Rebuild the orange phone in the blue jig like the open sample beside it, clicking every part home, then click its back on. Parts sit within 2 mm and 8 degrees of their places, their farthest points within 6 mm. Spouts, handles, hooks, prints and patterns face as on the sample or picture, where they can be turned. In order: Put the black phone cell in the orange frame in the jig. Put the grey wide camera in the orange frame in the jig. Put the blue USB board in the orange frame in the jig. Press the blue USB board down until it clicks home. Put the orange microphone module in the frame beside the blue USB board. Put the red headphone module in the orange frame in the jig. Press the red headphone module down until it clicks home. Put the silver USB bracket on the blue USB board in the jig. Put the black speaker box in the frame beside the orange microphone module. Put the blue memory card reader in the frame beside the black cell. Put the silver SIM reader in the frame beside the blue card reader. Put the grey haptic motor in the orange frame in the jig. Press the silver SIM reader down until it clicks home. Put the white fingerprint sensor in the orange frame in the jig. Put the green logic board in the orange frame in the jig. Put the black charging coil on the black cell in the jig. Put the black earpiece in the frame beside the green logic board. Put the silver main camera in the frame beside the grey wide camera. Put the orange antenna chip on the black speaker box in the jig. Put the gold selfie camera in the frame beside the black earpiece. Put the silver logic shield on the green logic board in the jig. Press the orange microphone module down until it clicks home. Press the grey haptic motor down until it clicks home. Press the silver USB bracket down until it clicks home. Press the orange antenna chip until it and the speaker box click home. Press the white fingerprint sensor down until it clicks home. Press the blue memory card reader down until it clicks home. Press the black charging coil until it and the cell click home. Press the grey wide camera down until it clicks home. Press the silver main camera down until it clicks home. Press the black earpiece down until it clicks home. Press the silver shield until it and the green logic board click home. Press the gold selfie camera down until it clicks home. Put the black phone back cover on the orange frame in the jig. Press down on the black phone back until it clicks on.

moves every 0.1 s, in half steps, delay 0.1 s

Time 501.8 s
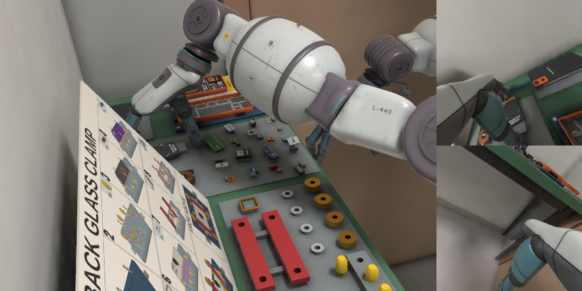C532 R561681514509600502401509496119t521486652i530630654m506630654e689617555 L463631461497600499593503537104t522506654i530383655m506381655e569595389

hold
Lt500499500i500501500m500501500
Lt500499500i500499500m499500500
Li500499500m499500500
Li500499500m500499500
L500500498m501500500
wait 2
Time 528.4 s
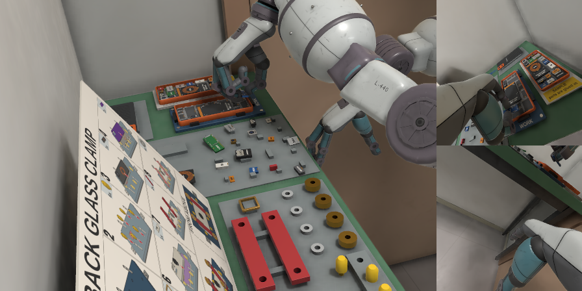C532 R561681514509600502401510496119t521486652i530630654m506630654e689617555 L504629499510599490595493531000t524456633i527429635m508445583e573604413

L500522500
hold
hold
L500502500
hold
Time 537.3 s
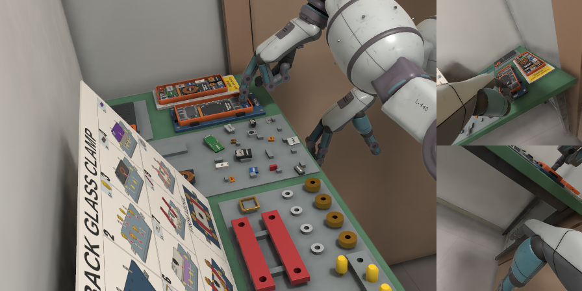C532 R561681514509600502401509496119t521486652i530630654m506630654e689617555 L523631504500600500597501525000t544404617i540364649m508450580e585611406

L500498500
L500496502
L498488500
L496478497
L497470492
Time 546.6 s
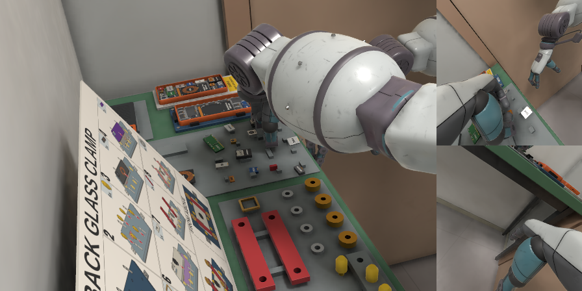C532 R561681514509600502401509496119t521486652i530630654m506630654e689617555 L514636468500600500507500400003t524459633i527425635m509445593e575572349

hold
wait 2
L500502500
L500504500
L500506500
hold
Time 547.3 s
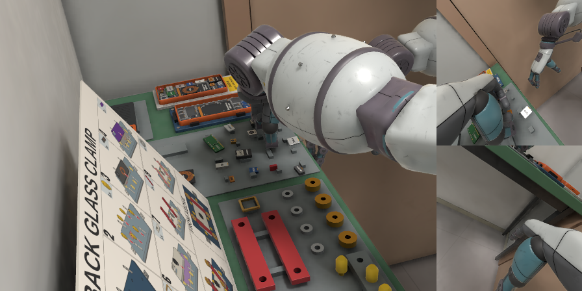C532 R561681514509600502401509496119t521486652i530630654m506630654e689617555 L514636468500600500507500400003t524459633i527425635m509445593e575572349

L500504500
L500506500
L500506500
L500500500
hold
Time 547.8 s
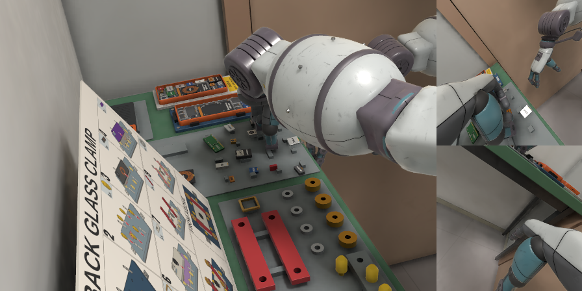C532 R561681514509600502401509496119t521486652i530630654m506630654e689617555 L514637468500600500507500400003t524459633i527425635m509445593e575572350

hold
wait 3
L502498498500502500500
L502496498
L502496498500502500500
hold
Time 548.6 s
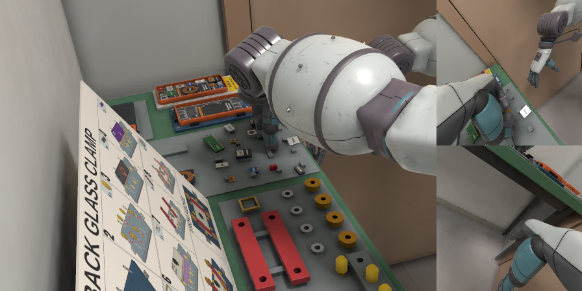C532 R561681514509600502401509496119t521486652i530630654m506630654e689617555 L514637468500600500506500400003t524459633i527425635m509445593e575572349

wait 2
Lt500497500i500503500
Lt500496500i500505500
Lt500496500
Lt500496500i501505500
Lt500501500i500501500
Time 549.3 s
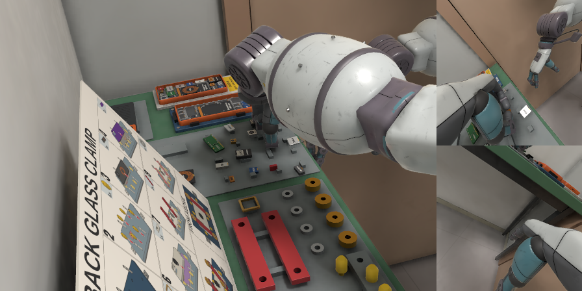C532 R561681514509600502401509496119t521486652i530630654m506630654e689617555 L514637468500600500506500400000t524456633i527429636m509445593e575572349

Lt500499499i500502499m500501498
Li500502498m500501496
Lt501497498i501503498
Lm500500496
Lm500500496
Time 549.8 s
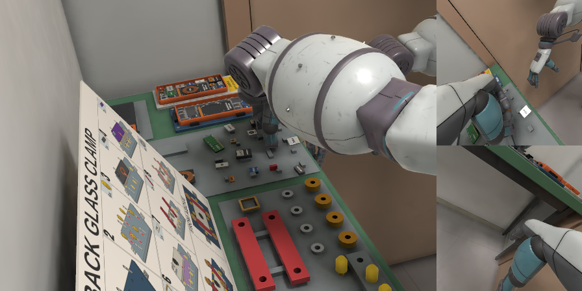C532 R561681514509600502401509496119t521486652i530630654m506630654e689617555 L514637468500600500506500400000t524456633i527430635m509446589e575572349

Li500503499m500500496
L498496500m500500496
L498470502
L495442509
L485424532500492500500
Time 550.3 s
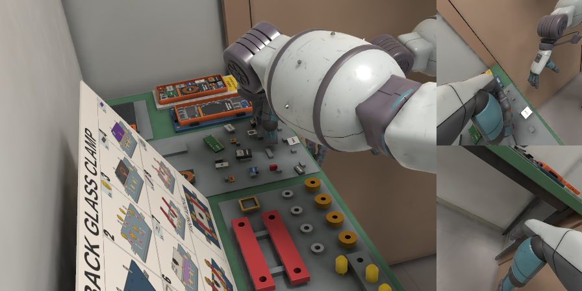C532 R561681514509600502401509496119t521486652i530630654m506630654e689617555 L514631469500600500506500400000t524456633i527430636m509446584e574570349

L475428559500486500500
L463450588500482500500
L455474601498480500500
L455496601500482500500
L459500589500484502500e455512576
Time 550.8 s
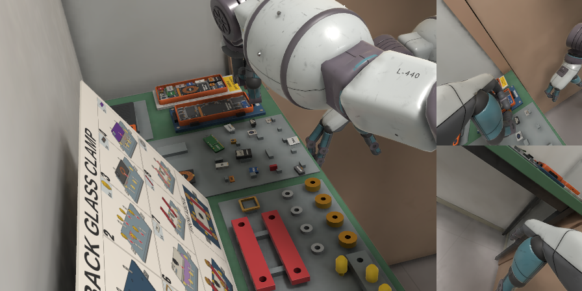C532 R561681514509600502401510496119t521486652i530630654m506630654e689617555 L506621486500600500519499402000t524456633i527430636m509446584e565571360

L467506574500486502500
L473508561500488502500
L479512545502490502500
L485514532502494502500
L491512517
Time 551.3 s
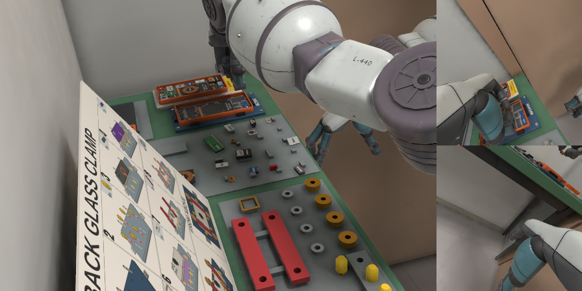C532 R561681514509600502401509496119t521486652i530630654m506630654e689617555 L498623503500600500529500404000t524456633i527430636m509446584e556574377

L497506510
hold
hold
hold
L500520500500498500500
L500538500
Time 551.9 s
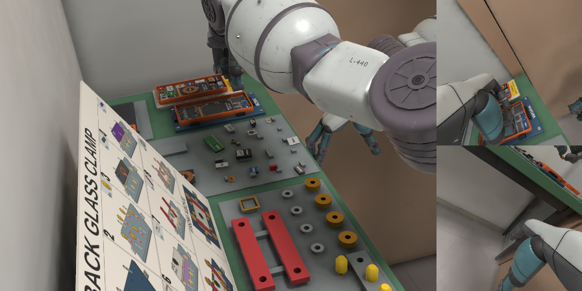C532 R561681514509600502401509496119t521486652i530630654m506630654e689617555 L498623504499600500530500404000t524456633i527430636m509446584e556575378

L502548500
L500540502500498500500
L502530502
L500522500
L500510500
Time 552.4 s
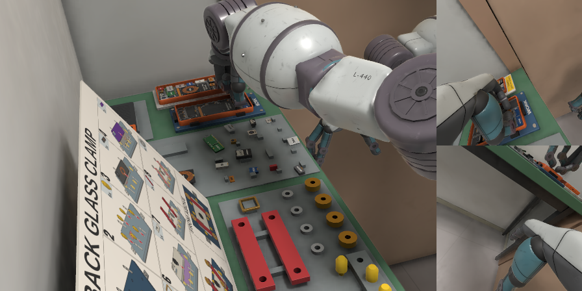C532 R561681514509600502401509496119t521486652i530630654m506630654e689617555 L498633504500600500531500405000t524456633i527430636m509446584e558579380

hold
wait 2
Lt500498499i500502499
Lt500499500i500501500
Lt500501500i500499500
hold
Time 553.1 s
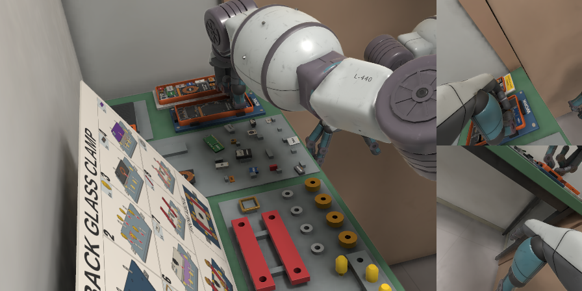C532 R561681514509600502401509496119t521486652i530630654m506630654e689617555 L498634504500600500531500405000t524456633i527430636m509446584e559579380

Lt500502500i500498500
Lt500501500i500497500m500500504
L500490500m500500506
L500472500m500500507
L500458500m500500505
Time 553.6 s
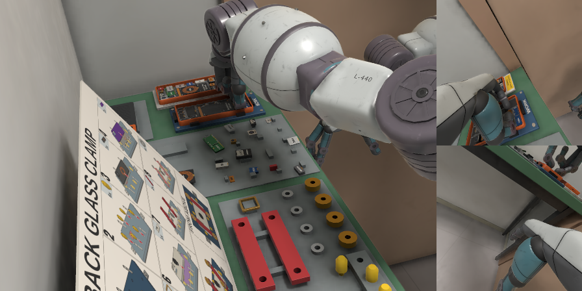C532 R561681514509600502401509496119t521486652i530630654m506630654e689617555 L498633504500600500531500405001t524458633i527426636m509446588e558578380

L500460500t500499500m500500503
L500470500
L500478500m500500501
L500488500
hold
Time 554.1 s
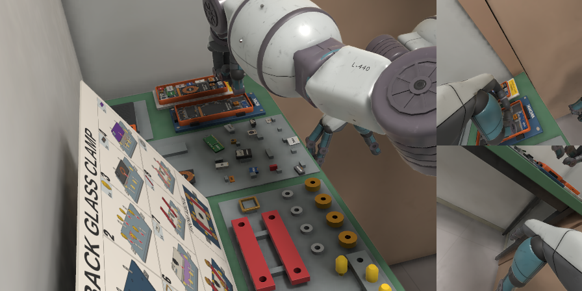C532 R561681514509600502401509496119t521486652i530630654m506630654e689617555 L498625504500600500531500405000t524457633i527426636m509446592e557576379

hold
L505490480490484499500t500502500i500498500
L512482457480464499500t500504500i499497500
L520482430469444502500
L527492411463432505500e508490473
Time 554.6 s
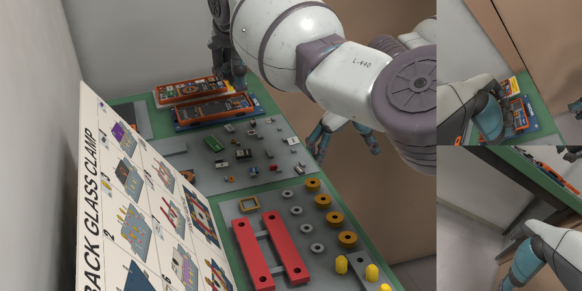C532 R561681514509600502401509496119t521486652i530630654m506630654e689617555 L499623500501600494541494409002t524458633i527425636m509446592e557575377

L529498399458424510500e505494482
L527500395455422516500e501498494
L527504395452424521500e499506508
L527504401454430524500e496506516
L521502428465450519500
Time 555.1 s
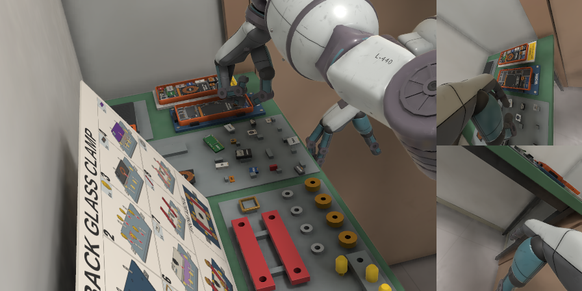C532 R561681514509600502401509496119t521486652i530630654m506630654e689617555 L506622475505593463587478456006t524461633i526423636m509446592e559575373

L514502458476470513500
L508502475483484508500
L505502479487486508500
L505502479489488508500
L507502479489486506500
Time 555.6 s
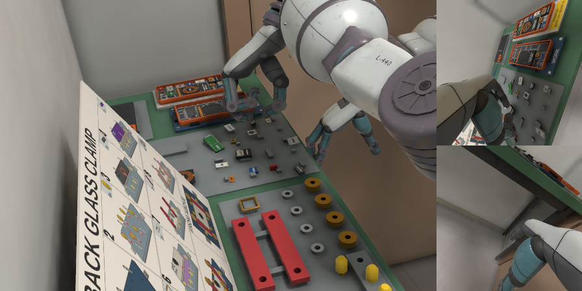C532 R561681514509600502401509496119t521486652i530630654m506630654e689617555 L509622462507585448598483486006t524461633i526423636m509446592e558576375

L507502479489486506500
L506502485489488506500e471464502
L507504483489488506500e440408497
L504502474489484508500e417364502
L507506469486482510500e419356514
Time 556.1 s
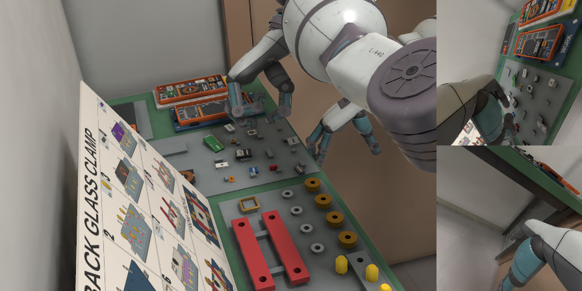C532 R561681514509600502401509496119t521486652i530630654m506630654e689617555 L511622457508580441599489498006t524461633i526423636m509446592e553569376

L509508465486480512500e425364531
L509506465484480512500e435378545
L507508465484480512500e446396553
L507512467486480512500e457414558
L506512473488484510500e468434550
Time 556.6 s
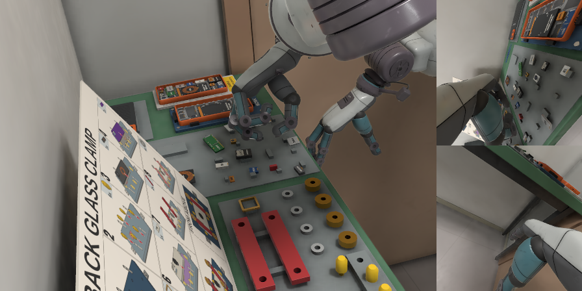C532 R561681514509600502401509496119t521486652i530630654m506630654e689617555 L513624449509573433599501514006t524461633i526423636m509446592e536538383

L505506482e481458532
Le492478513
L500500498
hold
L500502500
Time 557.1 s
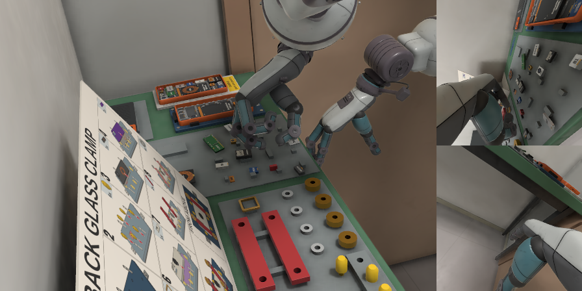C532 R561681514509600502401509496119t521486652i530630654m506630654e689617555 L514625445510570430598507521006t524461633i526423636m509446592e532528390

hold
L500504500
L500518498
L501534494500502500500
L499540494
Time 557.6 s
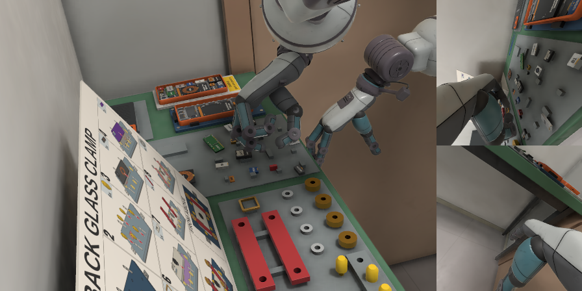C532 R561681514509600502401509496119t521486652i530630654m506630654e689617555 L514627444510570430598507521006t524461633i526423636m509446592e532529390

L499536496e501516506
L498526498e499510506
L500518500e499506504
hold
hold
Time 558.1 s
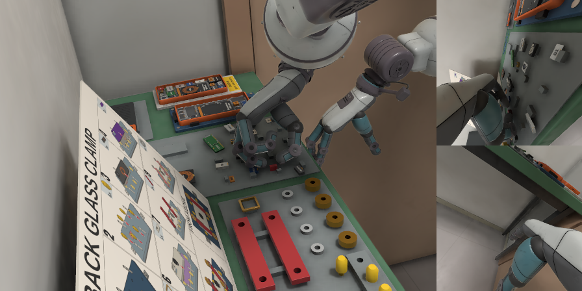C532 R561681514509600502401509496119t521486652i530630654m506630654e689617555 L514635444510570430598507520006t524461633i526423636m509446592e532533392

L500500500
hold
Lt500498500i500501500
Lt500494500i501504500
Lt500494500i501505500
Li501505500
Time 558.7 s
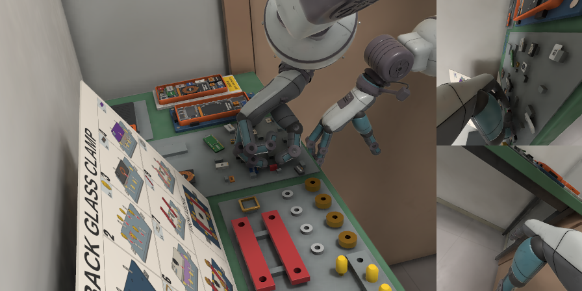C532 R561681514509600502401509496119t521486652i530630654m506630654e689617555 L514635444510570430598507520001t524458633i527425636m509446592e532533392

Lt500497500i500505500
Lt500501499i500502499
Lt500499498i500503498m500500497
Lm500501496
Lt501496499i501503499
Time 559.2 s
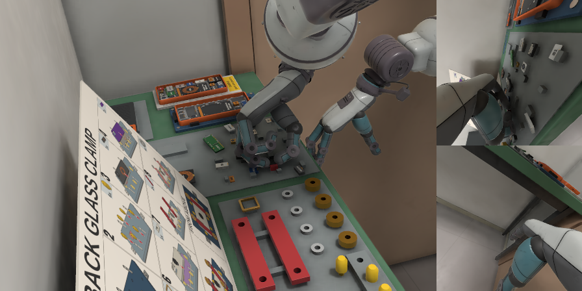C532 R561681514509600502401509496119t521486652i530630654m506630654e689617555 L514635444510570430598507520000t524457633i527428636m509446591e532533392

Lm500500496
Lm500500496
hold
L498496500502500500500m500499497
L496474501504500501500
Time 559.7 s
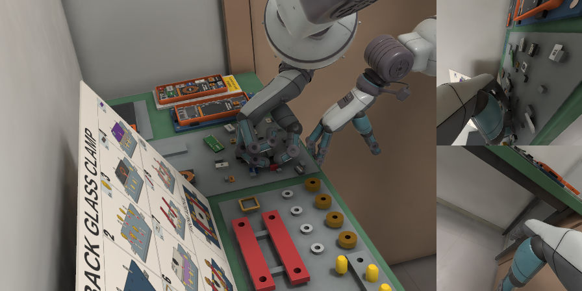C532 R561681514509600502401509496119t521486652i530630654m506630654e689617555 L514635444510570430598507520000t524456634i527428636m509447585e532533392

L490452503510500501500
L479446507527500506500
L468458510547498509500e525462415
L452470509565498513500e543472387
L437478513579496515500e559486369
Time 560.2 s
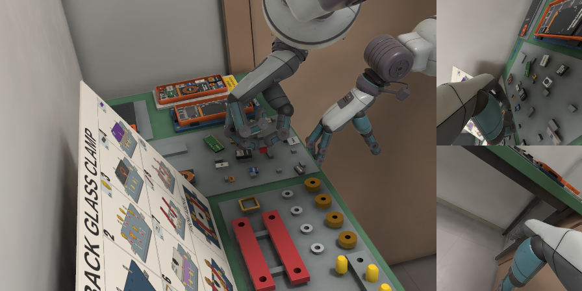C532 R561681514509600502401509496119t521486652i530630654m506630654e689617555 L509625446506585447597506522000t524456634i527428636m509445584e534527381

L429490514585496516500e574506363
L427498516587496517500e583524373
L427502518588498517500e589536386
L429508518588498517500e589550402
L435518515585498516500e584564421
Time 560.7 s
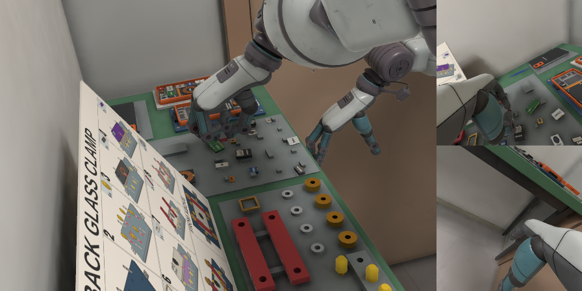C532 R561681514509600502401509496119t521486652i530630654m506630654e689617555 L491624453495599515596501528000t525456634i527428636m509445584e551528352

L444528512579498513500e575576444
L457532506565498511500e562576463
L471534502547498509500e550568479
L486526502527498506500e529548492
L493514503
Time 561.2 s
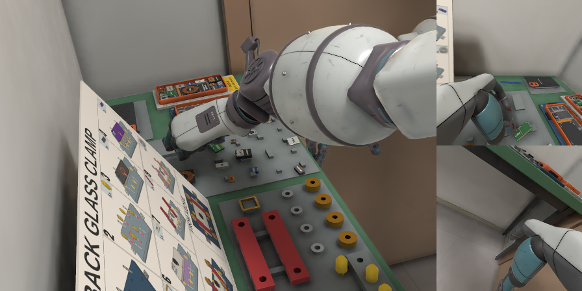C532 R561681513509600502401509496119t521486652i530630654m506630654e689617555 L479630458486576563596495528000t525456634i527428636m509445584e568545340

L500508502
hold
hold
hold
L499516494502500500500
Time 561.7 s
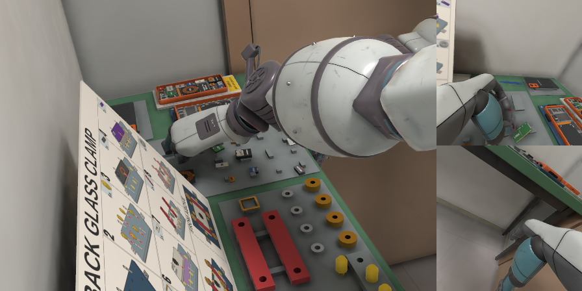C532 R561681514509600502401509496119t521486652i530630654m506630654e689617555 L479631458485575564596495528000t525456634i527428636m509445584e568546340

L498528488
L498532488502500500500
L499520496
hold
hold
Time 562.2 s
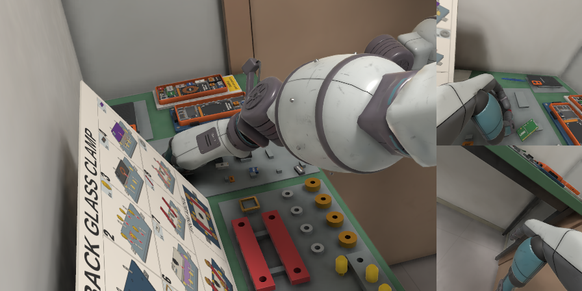C532 R561681513509600502401509496119t521486652i530630654m506630654e689617555 L478636456485574565596495528000t525456634i527428636m509445584e570550340

hold
L500502500t500497499i500503498
hold
Lt500499499i500502499
Lt500499500i501500500
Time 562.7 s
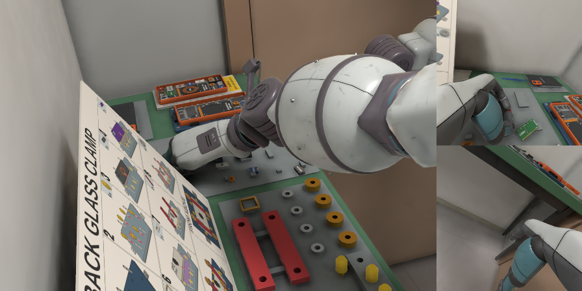C532 R561681514509600502401509496119t521486652i530630654m506630654e689617555 L478636456485575565596495528000t524456634i527428636m509445584e570550340

Lt500501500i500499500
hold
Lt500502500i500498500
Lt500502500i500498500
Li500498500
hold
L500494500500502500500
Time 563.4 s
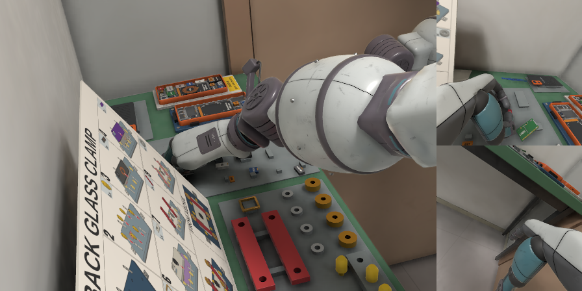C532 R561681514509600502401509496119t521486652i530630654m506630654e689617555 L478636456485575565596495528002t524458634i527426636m509445584e570550340

L500482500498504502500
L500474500489514508500
L500478502477528519500m500500504e484464498
L499484504468544528500m500500506e475452502
L497486506461556531500m500500507
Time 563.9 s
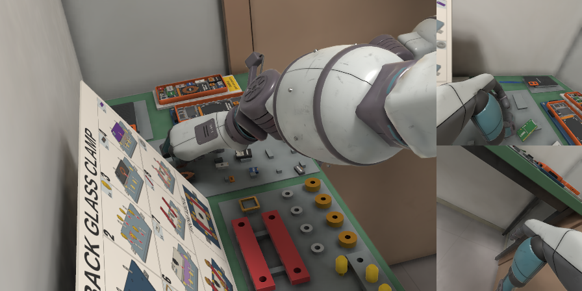C532 R561681514509600502401509496119t521486652i530630654m506630654e689617555 L478633456486579560598503519003t524458634i527425636m509446584e569546339

L495484505459566530500m500500505
L497484506458570526500m500500503
L497486504459570520500m500500502
L495484505461566517500
L493486503464566511500
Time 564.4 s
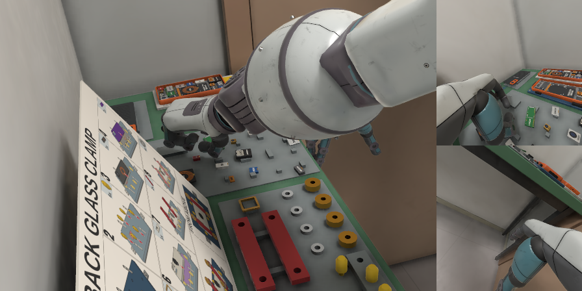C532 R561681513509600502401509496119t521486652i530630654m506630654e689617555 L478630457492594533586523455003t524459634i527425636m509446592e555521346

L493486503465568507500
L490484503463570505500
L490488503465566501500
L492488503470556498500e449414612
L494492499479540495500e472456571
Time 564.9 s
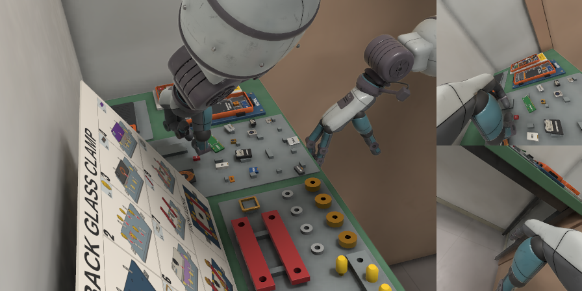C532 R561681514509600502401509496119t521486652i530630654m506630654e689617555 L477627457496599510550511414003t524459634i527425636m509446593e541495367

L496494497486524496500e484480540
L496496497494510497500
hold
hold
hold
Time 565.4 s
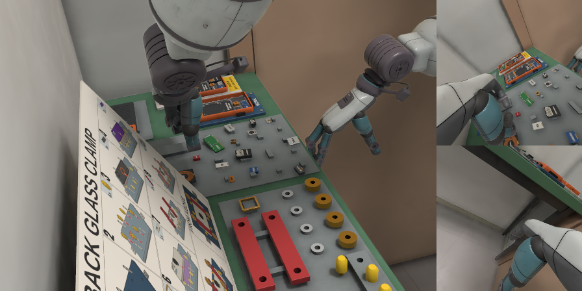C532 R561681513509600502401509496119t521486652i530630654m506630654e689617555 L476626456500600500532501405003t524459634i527425636m509446593e537489376

hold
L494502501504504488500t500499499i500501499e498522500
L490502503505508479500e494542499
L488504502505508480500t500499500
L490506503504504488500
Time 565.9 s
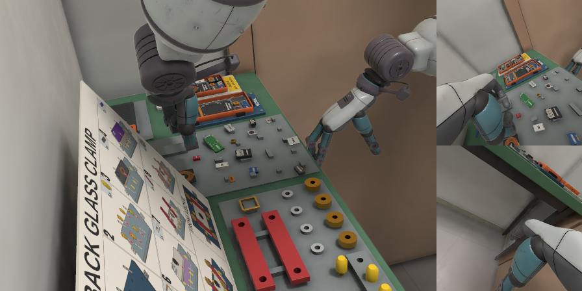C532 R561681514509600502401509496119t521486652i530630654m506630654e689617555 L475626457508600502529500404002t524458633i527426635m509446593e536495377

L494500501503502496500
hold
L502500500
hold
hold
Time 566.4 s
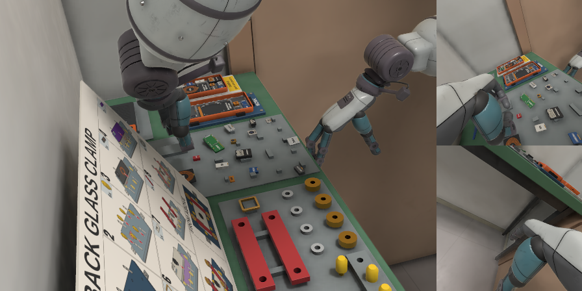C532 R561681514509600502401509496119t521486652i530630654m506630654e689617555 L474626457511599504527500404001t524458633i527426635m509446593e535496377

L508518503e504522488
L516536504e505542482
L518548503e505554480
L510542501e504548484
L504530501e504538486
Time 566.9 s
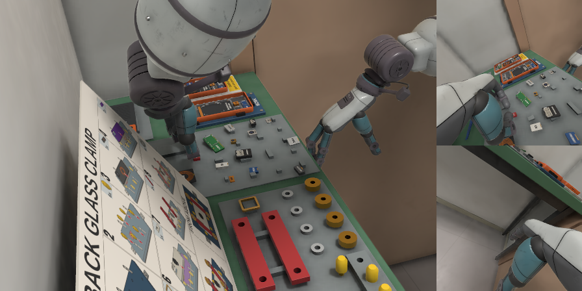C532 R561681514509600502401510496119t521486652i530630654m506630654e689617555 L476632458512599503527500404001t524458633i527426635m509446593e536503375

L502520500e503528492
L500508500e503514494
Le500504498
hold
hold
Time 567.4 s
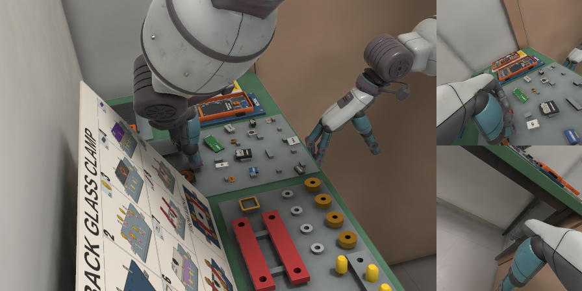C532 R561681514509600502401509496119t521486652i530630654m506630654e689617555 L477636458511599504527500404001t524458633i527426635m509446593e537508373

hold
hold
Lt500498500i500501500
Lt500495500i500505500
hold
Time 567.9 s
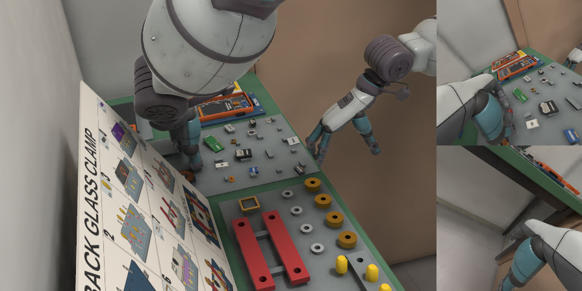C532 R561681514509600502401509496119t521486652i530630654m506630654e689617555 L477637458511599504527500404001t524458633i527426635m509446593e537508373

Lt499496500i500505500
Lt500501500i500501500
Lt500498498i500502498m500500499
L500502500m500501496
Lt501497498i501503499
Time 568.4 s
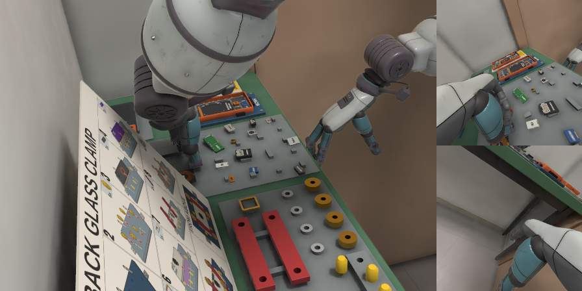C532 R561681514509600502401509496119t521486652i530630654m506630654e689617555 L477636458511599504527500404000t524455634i527430636m509446593e537508373

Lm500500496
Lm500500496
Lt500497499m500500496
Lm500500496
L502482502499500504500
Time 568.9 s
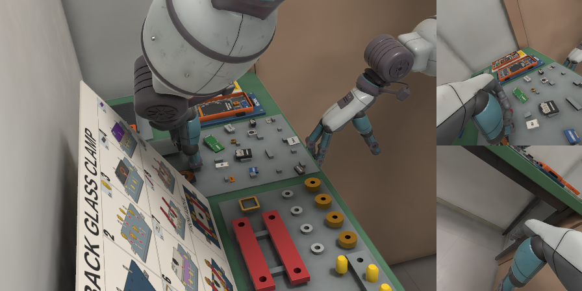C532 R561681514509600502401509496119t521486652i530630654m506630654e689617555 L477637458511599504527500404000t525455633i528430636m509446586e537508373

L503452507496500512500e511456483
L508430515496500516500
L515432524496500516500
L515456524496500512500
L506478515
